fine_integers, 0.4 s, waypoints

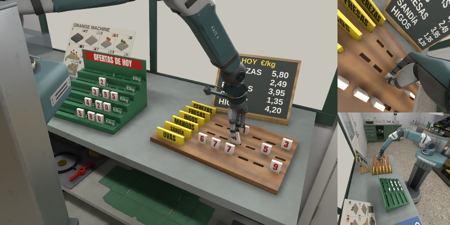R 324 -570 51, -37 6 -93, 73 -60 -33, 0, tips 15 35 124, 16 57 126, 7 44 69. Base. Camera -441 -326 567, 87 -1 -49, 0 -100 2
32432,-56960,5142,-25861,-12805,4541,18,1548,3538,12420,1574,5719,12643,658,4393,6869,0,0,0

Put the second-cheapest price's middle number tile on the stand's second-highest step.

33027,-55987,7624,-25802,-12953,4558,0,1518,4076,12274,1683,4906,12404,657,4395,6632,-12,-1,2
